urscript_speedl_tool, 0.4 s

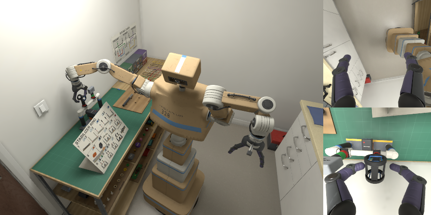R -600 899 1152, 1 100 3, -36 3 -93, 56, tips 0 -36 135, 0 37 136. L 411 779 545, 0 100 0, -85 0 52, 126, tips 0 75 146, 0 -74 147. Base. Camera 1164, 1 65 76, 100 -1 0

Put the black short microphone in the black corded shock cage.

speedl(in_tool([0.029, -0.043, -0.110, -0.01, 0.02, 0.35]), a=5) # right
rq_move(164) # right
set_thumb([0.000, 0.007, -0.003]) # right
set_index([0.000, -0.013, -0.008]) # right
speedl(in_tool([0.000, 0.000, 0.000, 0.00, 0.00, 0.00]), a=5) # left
rq_move(0) # left
set_thumb([0.000, 0.000, 0.000]) # left
set_index([0.000, 0.000, 0.000]) # left
set_base([0.000, 0.000, 0.000])
